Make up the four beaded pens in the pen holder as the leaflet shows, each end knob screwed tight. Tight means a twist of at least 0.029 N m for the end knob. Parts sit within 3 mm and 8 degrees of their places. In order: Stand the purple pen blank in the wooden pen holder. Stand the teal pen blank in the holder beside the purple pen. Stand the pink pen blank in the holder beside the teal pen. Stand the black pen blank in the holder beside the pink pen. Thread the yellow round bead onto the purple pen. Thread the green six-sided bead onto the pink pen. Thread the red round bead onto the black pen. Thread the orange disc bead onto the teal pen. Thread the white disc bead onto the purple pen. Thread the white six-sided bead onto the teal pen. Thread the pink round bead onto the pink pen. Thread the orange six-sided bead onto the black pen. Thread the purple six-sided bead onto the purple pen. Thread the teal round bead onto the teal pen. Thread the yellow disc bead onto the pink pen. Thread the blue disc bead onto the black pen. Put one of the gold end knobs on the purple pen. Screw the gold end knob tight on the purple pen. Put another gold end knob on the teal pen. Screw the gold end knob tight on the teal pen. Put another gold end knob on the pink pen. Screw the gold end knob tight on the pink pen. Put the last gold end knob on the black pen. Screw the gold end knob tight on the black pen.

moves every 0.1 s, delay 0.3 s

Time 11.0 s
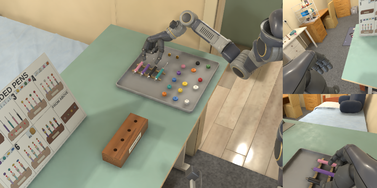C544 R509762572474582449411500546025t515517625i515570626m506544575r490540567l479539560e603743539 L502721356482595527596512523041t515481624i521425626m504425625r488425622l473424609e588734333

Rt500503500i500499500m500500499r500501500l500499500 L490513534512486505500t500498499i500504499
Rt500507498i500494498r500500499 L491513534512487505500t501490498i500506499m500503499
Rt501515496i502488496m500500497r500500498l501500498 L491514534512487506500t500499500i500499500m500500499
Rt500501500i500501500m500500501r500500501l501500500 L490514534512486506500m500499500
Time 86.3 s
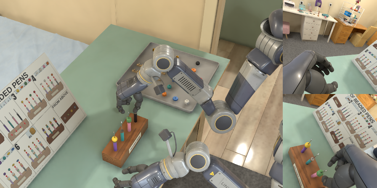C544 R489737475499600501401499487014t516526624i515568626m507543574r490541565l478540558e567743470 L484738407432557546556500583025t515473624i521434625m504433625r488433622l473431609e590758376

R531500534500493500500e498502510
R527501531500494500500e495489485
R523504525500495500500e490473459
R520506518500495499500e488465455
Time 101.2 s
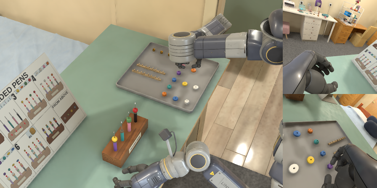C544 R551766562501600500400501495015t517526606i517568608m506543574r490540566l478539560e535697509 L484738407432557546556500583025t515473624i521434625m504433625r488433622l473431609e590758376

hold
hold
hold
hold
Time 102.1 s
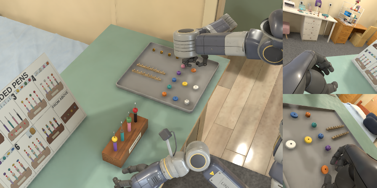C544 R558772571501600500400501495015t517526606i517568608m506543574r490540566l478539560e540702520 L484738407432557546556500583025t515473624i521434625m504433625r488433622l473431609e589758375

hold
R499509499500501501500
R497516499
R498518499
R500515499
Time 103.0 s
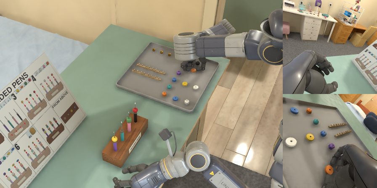C544 R557778570500600500400500496015t517526606i517567607m506543574r490540566l478539560e541705519 L484738407432557546556500583025t515473624i521434625m504433625r488433622l473431609e589758375

R502503499
Ri500496501
Rt500498501i500501501
Rt500499500i500499500m500500499r500500499l501500499
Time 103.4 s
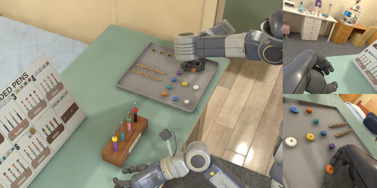C544 R557778570500600500400500496010t517529606i518565607m506543574r490540566l478539560e541706519 L485738407432557546556500583025t515473624i521434625m504433625r488433622l473431609e589758375

Rt500501499i500498499m500500497r500500497l501500497
Rt501503499i501497499
R501501499m500500497r500500497e499496500
R501497499m500500497r500500497l500500498e499494501
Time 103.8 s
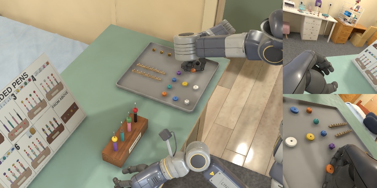C544 R557778570500600500400500496009t517529606i518564607m506543574r490540566l478539560e541706519 L484738407432557546556500583025t515473624i521434625m504433625r488433622l473431609e589758375

R501489498e497492498
R499480496i500497500m500500497r500500497l500500498e495488495
R492476487t500502499m500500497r500501498l501501498
R482476474501499501500
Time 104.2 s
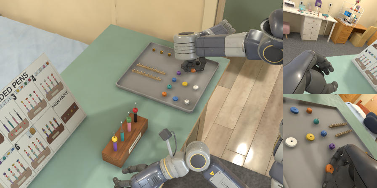C544 R557778570500600499400500496008t518530606i518563607m506543570r490540562l479539557e540705519 L484738407432557546556500583025t515473624i521434625m504433625r488433622l473431609e590758376

R475478464t500503499i500496498m500501498r500501499l500501498e485480455
R473479459500499500500e488476451
R473480458i501495498m500501499r500501499e492477446
R473480459499499500500e497477446
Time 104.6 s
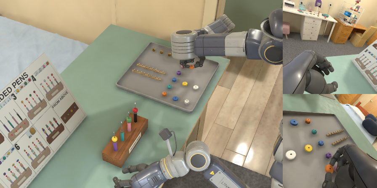C544 R553768565499600500400499496007t518531606i518563608m506543567r490540560l479540554e536699512 L485738407432557546556500583025t515473624i521434625m504433625r488433622l473431609e590758376

R473479460e502475445
R472479460500499500500e509476444
R472480459500498500500e514478445
R473480459e519477446
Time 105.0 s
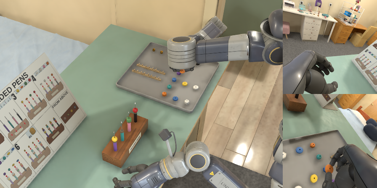C544 R540759547499600500400499495008t518531606i518562607m506544566r490541559l478541553e533689489 L484738407432557546556500583025t515473624i521434625m504433625r488433622l473431609e590758376

R473479460e524477448
R472479460499499500500e527478452 Le499498499
R473480459e530481456
R472481460500499500500e532483461
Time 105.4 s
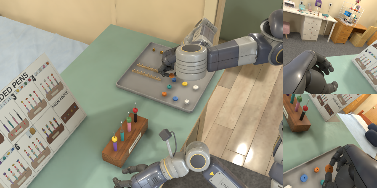C544 R528750529500600500400500493008t518531606i518562608m506545566r490541559l478541553e538679465 L484738407432557546556500583025t515473624i521434625m504433625r488433622l473431609e589758375

R472484459e533489465
R471487458500498501500e530506468
R470491457e528512472
R470496457e525506479
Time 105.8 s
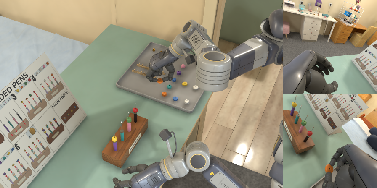C544 R515741512500600500400500492008t518531606i518562608m506545566r490541559l478541553e551671445 L484738407432557546556500583025t515473624i521434625m504433625r488433622l473431609e590758375

R470499457500499500500e521502484
R471501457e517503488
R471502457500499501500e513505491
R471502457e509506494
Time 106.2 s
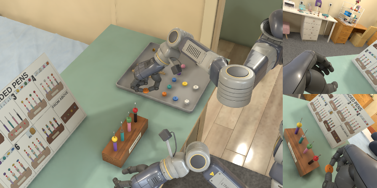C544 R503736495499600500401500490008t518531606i518562608m506545566r490541559l478541553e563673433 L484738407432557546556500583025t515473624i521434625m504433625r488433622l473431609e589758375

R475502463e505504497
R482501473500499500500
R490500485
R497500495
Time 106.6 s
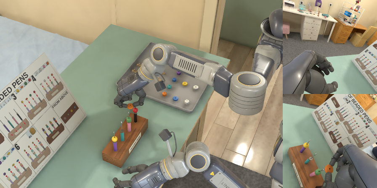C544 R488737474500600500401500488008t518531606i518562608m506545566r490541559l478541553e570675429 L484738407432557546556500583025t515473624i521434625m504433625r488433622l473431609e590758376

hold
hold
hold
hold
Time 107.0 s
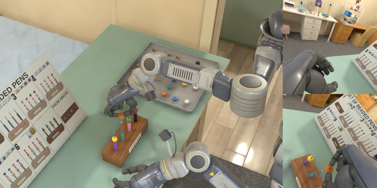C544 R482737465500600501401500488008t518531606i518562608m506545566r490541559l478541553e570676428 L484738407432557546556500583025t515473624i521434625m504433625r488433622l473431609e590758376

R501502503
hold
R502501502
hold
hold
